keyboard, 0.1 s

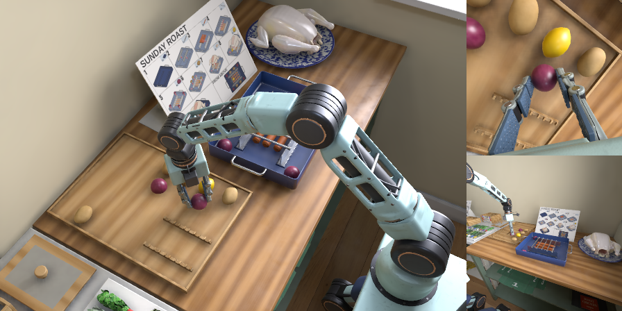R -100 1089 736, 11 99 4, 95 -12 29, 42. Base. Camera 1148, 0 78 63, 100 0 0

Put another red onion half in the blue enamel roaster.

> d12 r11 w11 q1 x4
